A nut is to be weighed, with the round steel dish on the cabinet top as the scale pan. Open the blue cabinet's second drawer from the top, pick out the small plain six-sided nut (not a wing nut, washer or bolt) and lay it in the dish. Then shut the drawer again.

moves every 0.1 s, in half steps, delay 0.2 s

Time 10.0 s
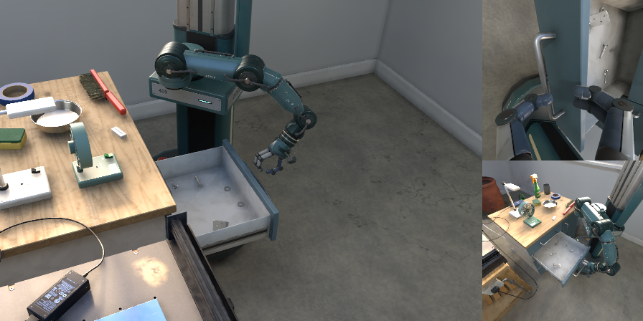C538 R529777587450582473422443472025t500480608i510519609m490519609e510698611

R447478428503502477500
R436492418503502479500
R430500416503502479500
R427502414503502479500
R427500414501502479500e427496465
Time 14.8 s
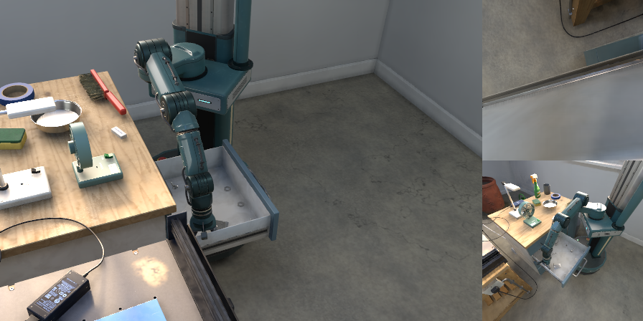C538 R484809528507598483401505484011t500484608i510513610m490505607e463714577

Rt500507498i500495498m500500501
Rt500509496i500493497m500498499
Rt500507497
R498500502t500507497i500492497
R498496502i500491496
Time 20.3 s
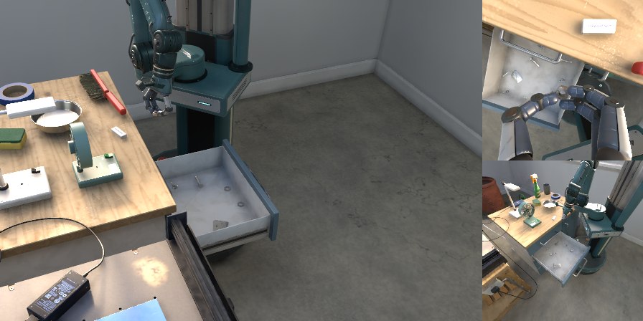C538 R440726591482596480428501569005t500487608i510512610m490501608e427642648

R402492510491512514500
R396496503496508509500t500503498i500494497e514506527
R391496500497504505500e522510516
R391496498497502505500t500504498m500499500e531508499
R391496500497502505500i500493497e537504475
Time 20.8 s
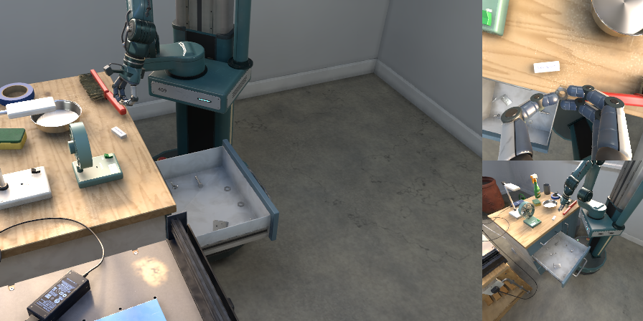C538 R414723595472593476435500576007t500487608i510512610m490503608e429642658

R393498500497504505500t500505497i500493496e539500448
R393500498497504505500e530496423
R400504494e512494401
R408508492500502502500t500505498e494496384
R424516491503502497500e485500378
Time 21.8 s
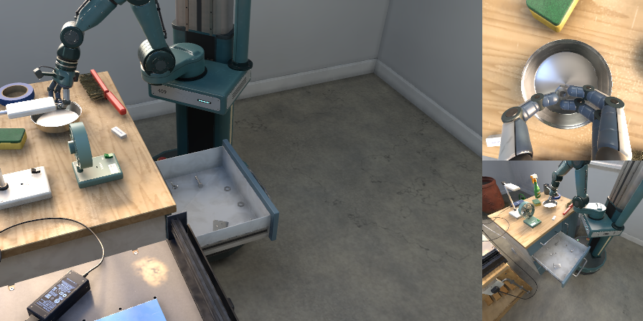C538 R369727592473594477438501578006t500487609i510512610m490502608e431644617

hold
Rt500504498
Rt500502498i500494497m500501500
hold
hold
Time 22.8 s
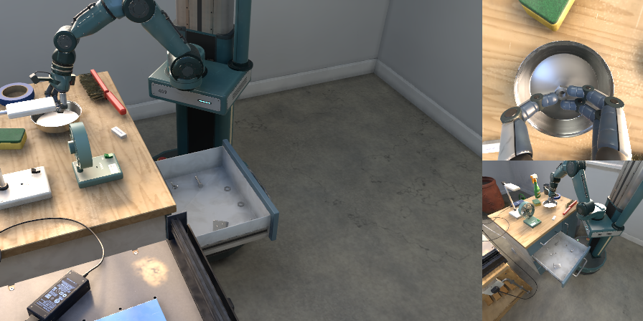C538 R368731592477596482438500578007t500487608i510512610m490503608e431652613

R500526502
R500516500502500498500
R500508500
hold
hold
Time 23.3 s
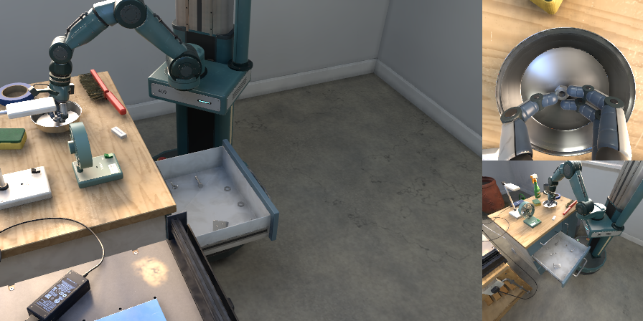C538 R368738591482597486438500578007t500486608i510512610m490503608e427655612

hold
R498502502t500501500i500498499
Rt500499500i500499500
Rt500498500i500502500m500502500
R500500502t500497500i500503500m500503500
Rt500496500i500504500m500505500
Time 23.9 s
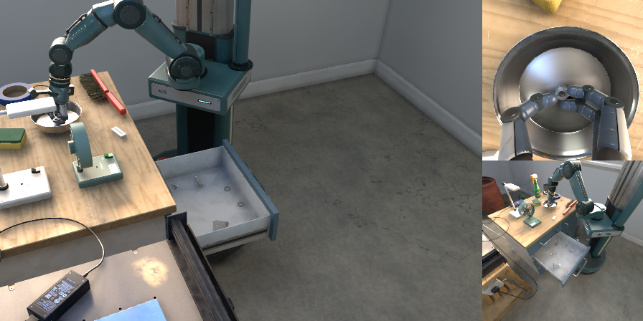C538 R368739591482597486438500578008t500486609i510512610m490503608e427655612

Rt500492500i500508500m500513501
Rt500492500i500505499m500513501
Rt500493501m500512501
Rt500496500m500509501
Rt500499500
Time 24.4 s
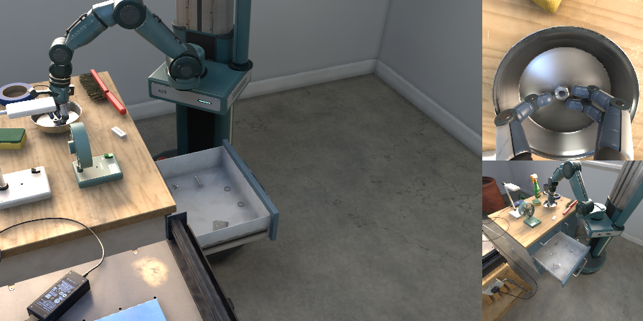C538 R368739592482597486438500578025t500478608i510519610m490515608e427655612

R502490502m500504501
R505470503t500504500
R517452504500496500500t500504500m500500501
R533442503502492502500m500498500
R555446500505484505500
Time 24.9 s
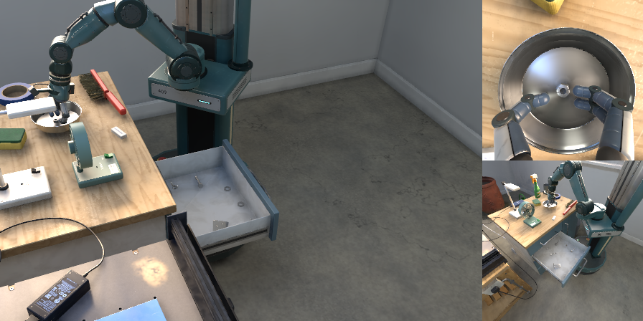C538 R369735592482597486437500578029t500477608i510519609m490522609e430652612

R575454497506478509500m500498500
R591468496506474509500
R602480497508474508500
R606490498508474508500
R609496502508474508500
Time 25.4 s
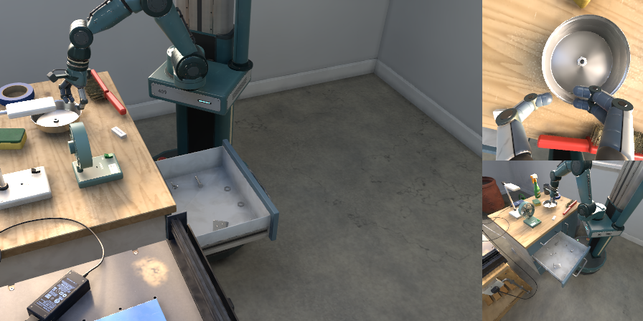C538 R388723591478597487425492565025t500480608i510519609m490519609e453644615

R610500504508474508500
R608502504510474508500
R607502502510474506500
R607502502508474506500
R607504502508476508500
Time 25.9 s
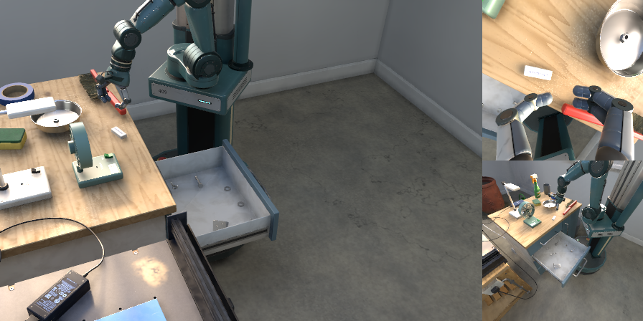C538 R420723591472595488412479542025t500480608i510519609m490519609e479641625

R607504502508476508500
R605510503508476506500
R603520503506478507500
R599532504506478507500
R597542505505480505500
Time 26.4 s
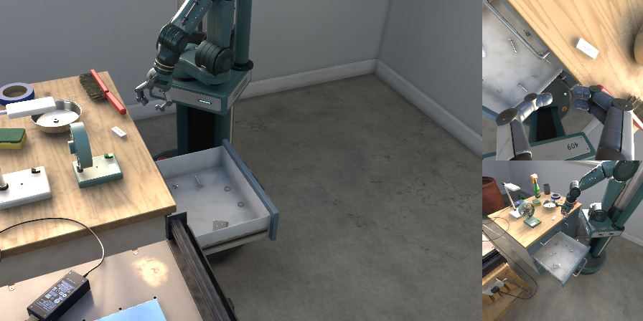C538 R446724592467594488407470522025t500480608i510519609m490519609e494642640

R595550505505482505500
R594552505505482505500
R594554505505482505500
R595554503505482503500
R498500500500500500500
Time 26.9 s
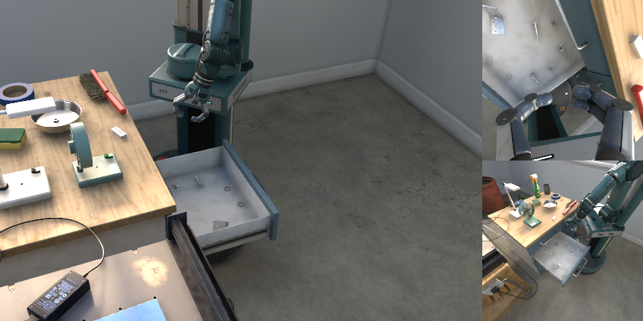C538 R475738593462592486407462501025t500480608i510519609m490519609e496642638

hold
hold
hold
hold
hold
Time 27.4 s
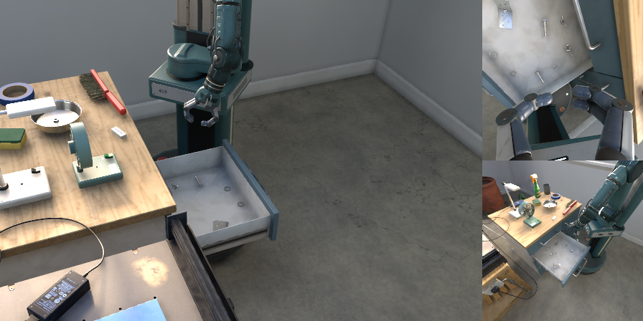C538 R475738593462591486408462501025t500480608i510519609m490519609e496642638

R498500498
R503500495
R509502488502498500500
R516506482502496498500
R525508476502496498500
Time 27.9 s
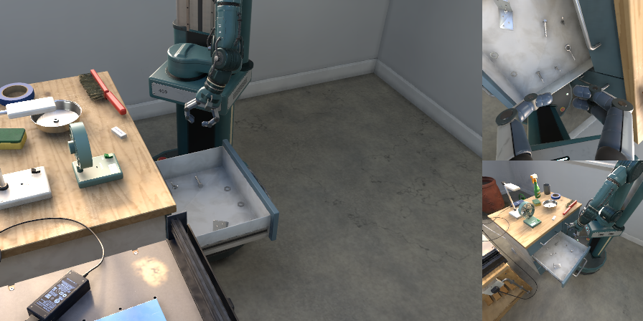C538 R476738592462592486408462500025t500480608i510519609m490519609e497642637

R534512470502494500500
R544514467504492499500e512508454
R554518465503492497500e515510449
R559522464503490497500e523514448
R567524468504490499500e531518448
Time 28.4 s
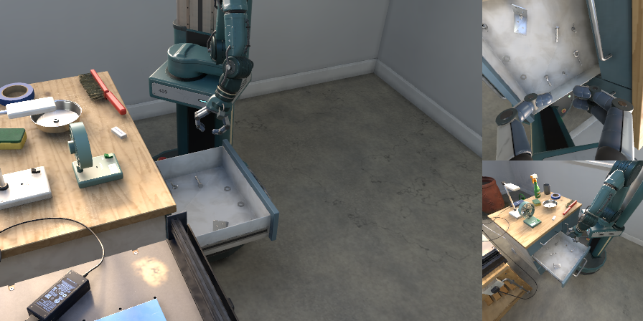C538 R487742584464592487407463494025t500480608i510519609m490519609e499644627

R574526475504490501500e537520448
R580532480504488501500e544524451
R581534488504488501500e550528458
R581536496504488501500e554530465
R579536507504488501500e555532473
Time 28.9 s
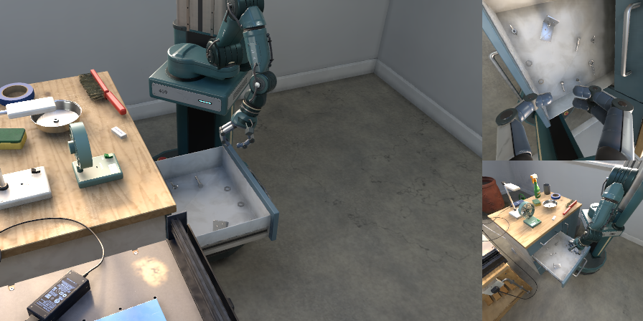C538 R507750578463592487409462483025t500480608i510519609m490519609e510650614

R575538516503488503500e557534481
R571538523501488504500e557538489
R564538529501488504500e555538498
R555536535501488504500e550538505
R545534537501490504500e545536510
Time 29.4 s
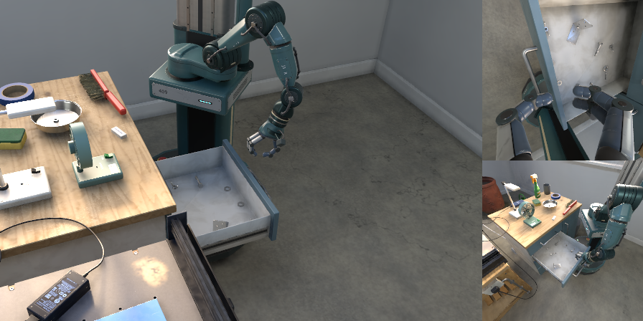C538 R527760582461591485414458473025t500480608i510519609m490519609e525659610

R537532537501492504500e540534513
R530528534501492504500e534532515
R524524532501492504500e525528513
R516518525500494502500
R508512519500496500500
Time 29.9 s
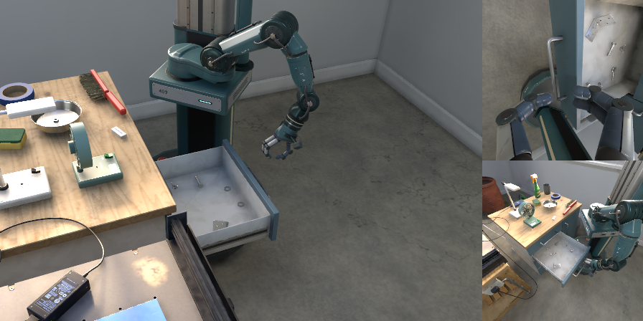C538 R537768591457589482418454465025t500480608i510519609m490519609e535668613

R505508513500498500500
hold
R500500500500500500500
hold
hold
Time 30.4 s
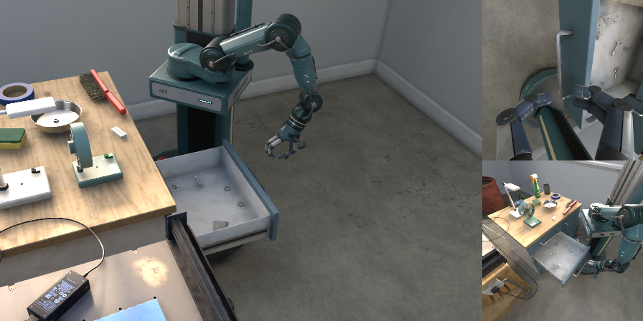C538 R539770594457588481419453464025t500480608i510519609m490519609e537669615

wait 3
R496500501
hold
hold
R505524503
R512552506
R516578507
R516592507
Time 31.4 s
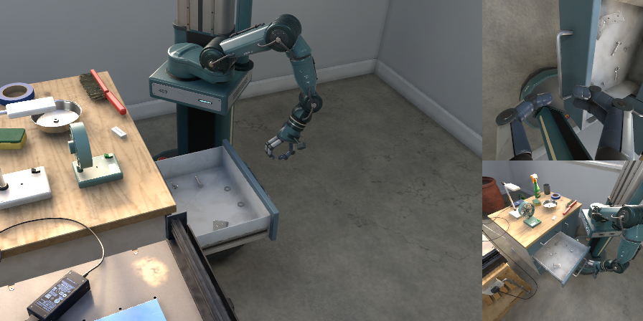C538 R540774594457588481419453464025t500480608i510519609m490519609e540674615

R512600506
R503600503
R494586499
R484564493
R473538488
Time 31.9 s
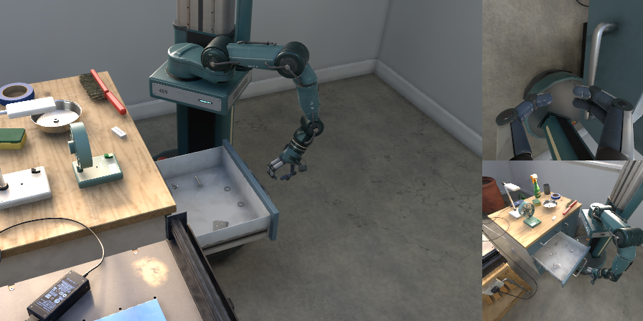C538 R542799596456588481420452464025t500480608i510519609m490519609e546698614

R463518484
R450506479
R437500473e469494462
R429500469
R432498470e440502462
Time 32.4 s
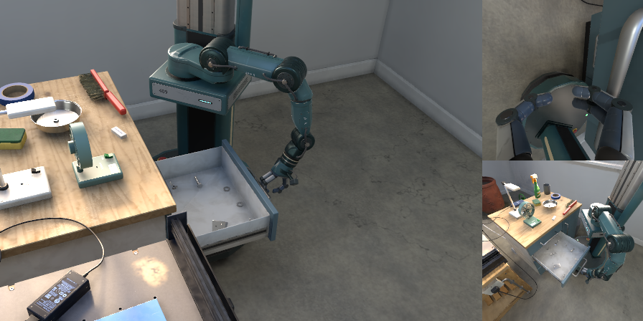C538 R533807591457588481420453464025t500480608i510518609m490518609e542701607

R434498472m500501500e428504471
R421498469e417504470
R405498460e409502461
R396500456e406504456
R393500455i500502501m500502501e406500458
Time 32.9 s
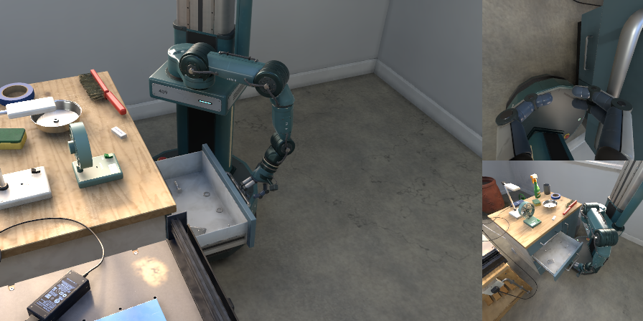C538 R515807583457588480420453464024t500480608i510518609m490518609e523701598

R396498456e407500460
R396498456i500502501m500502501e404502466
R400498457e402502473
R402498459i500502500
R412498463m500502500
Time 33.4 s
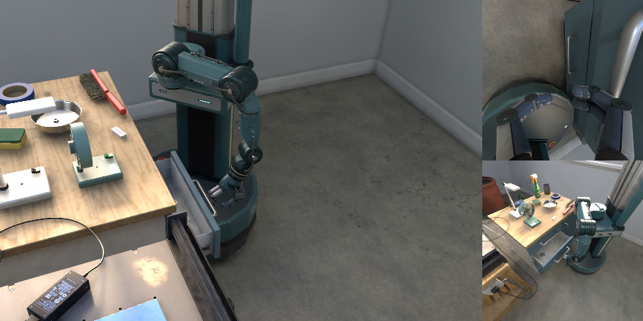C538 R488807571457588481419453464025t500480608i510519609m490519609e498701589

R421498467
R437498473
R448498479
R462498484
R471498488
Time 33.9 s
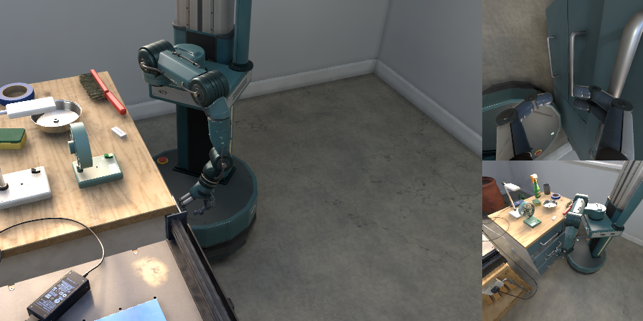C538 R468807562457588481419453464025t500480608i510519609m490519609e481701583

R480498492
R484498493
R487498495m500501500
R489498496
R489498496
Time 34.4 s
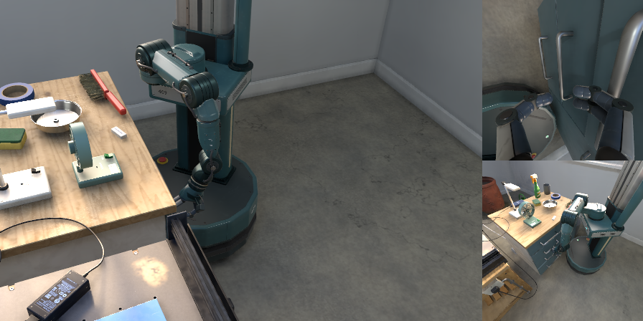C538 R462807559457588481419453464025t500480608i510519609m490519609e477701582

R491498498
R491500498m500501501
hold
hold
R509496510t500498500i500506501m500505501
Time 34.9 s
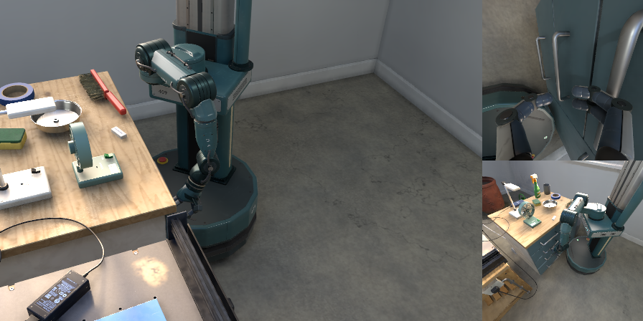C538 R460807559457588481420452464024t500480608i510518609m490518609e476701582

R526490523t500490500i500516501m500515501e515488521
R544476533t500486505i500522509m500522509e523482538
R551460536t500481512i500523513m500523513
R552444531t500481513i500515511e523456536
R549436526i500507506
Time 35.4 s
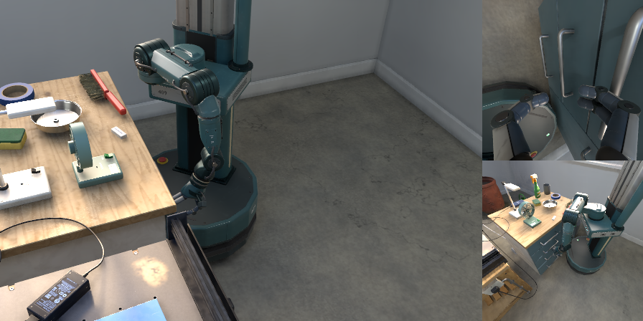C538 R467803564457588481419453464051t500469611i510535615m490534615e480697588

R542436521m500502502
R535442517
R523458513
R514474509
R505486505
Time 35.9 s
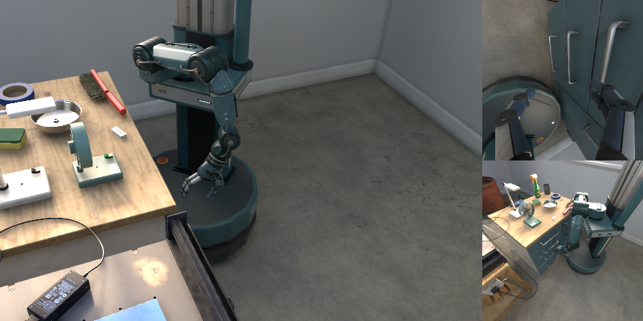C538 R478788569457588481419453464079t500453623i510546623m490546623e484684595

hold
hold
hold
hold
hold
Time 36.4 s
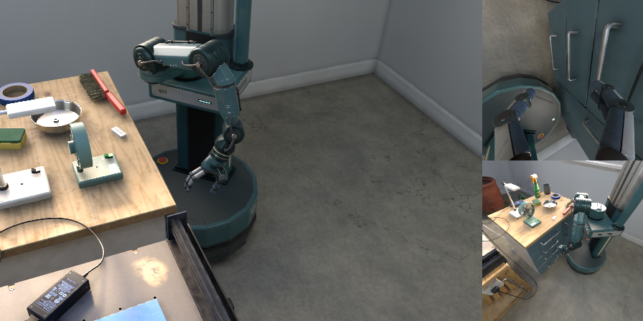C538 R479785570457588481419453464079t500453623i510546623m490546623e484683595

hold
hold
hold
hold
hold
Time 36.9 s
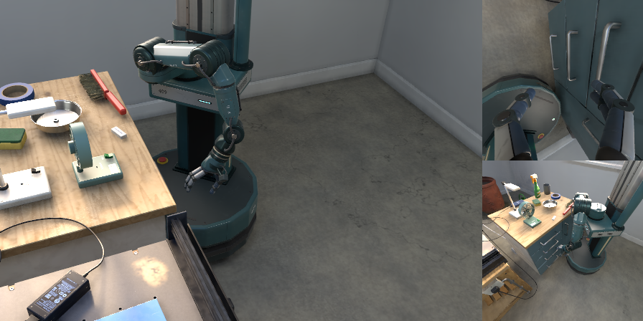C538 R479785570457588481419453464079t500453623i510546623m490546623e484683595

done
